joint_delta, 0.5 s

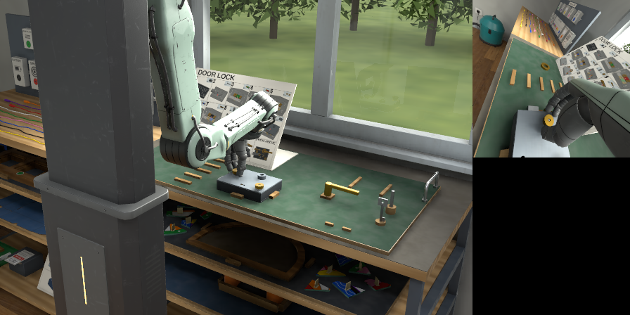R joints 0 4 93 32 -78 -59, 540 115 64, 0 0 -100, 54 84 0, 30, tips 20 32 148, 31 81 150, 8 81 150, -13 48 80. Torso joints 824. Base. Camera -799 -758 735, 78 51 -37, 55 -83 1

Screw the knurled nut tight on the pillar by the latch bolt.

R500500499499500501491t500500500i500492500m500491500r500500500 B500500500
